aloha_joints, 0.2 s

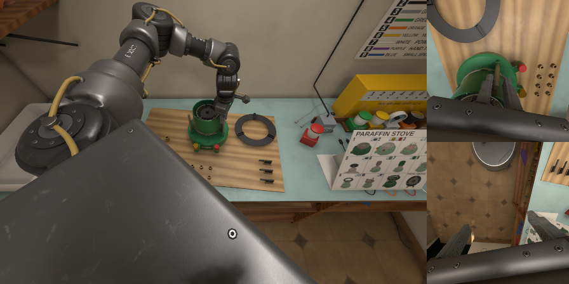R joints 133 43 -113 139 -72 26 -148, 375 -274 444, 0 0 -100, 48 88 0, 110. L joints 91 46 -115 94 -66 0 -113, 518 378 195, 0 0 -100, -94 -35 0, 21. Torso joints 895. Base. Head 43 56. Camera 102 49 779, 41 39 -83, 69 -73 0
[1.596, 0.808, -2.001, 1.638, -1.158, -0.009, -1.964, 0.19, 2.325, 0.755, -1.976, 2.419, -1.260, 0.452, -2.587, 1.00, 0.895, 0.000, 0.000, 0.000, 0.759, 0.970]

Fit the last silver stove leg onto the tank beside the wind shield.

[1.624, 0.816, -1.993, 1.658, -1.185, 0.004, -1.953, 0.19, 2.325, 0.756, -1.976, 2.421, -1.259, 0.452, -2.586, 1.00, 0.895, 0.000, 0.000, 0.000, 0.758, 0.970]
